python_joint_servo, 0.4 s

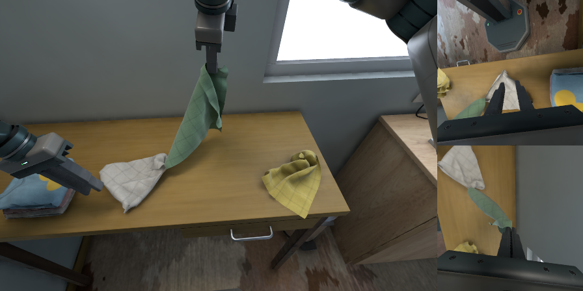R joints 105 20 -82 102 -95 97 2, 632 -30 1148, 37 0 -93, 91 -18 37, 2. L joints 106 74 -114 131 -78 63 51, 431 292 945, -1 -38 -93, 0 93 -38, 30. Torso joints 698. Base. Head -5 49. Camera 133 -4 1420, 65 -5 -75, -8 -100 0
right.servo_j([1.837, 0.353, -1.437, 1.785, -1.663, 1.686, 0.034])
right.gripper.move(0.002)
left.servo_j([1.853, 1.292, -1.985, 2.278, -1.365, 1.103, 0.895])
left.gripper.move(0.030)
torso.move(0.698)
base.move(0.000, 0.000, 0.000)
head.move(-0.081, 0.851)

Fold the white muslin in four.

right.gripper.move(0.000)
head.move(-0.082, 0.851)
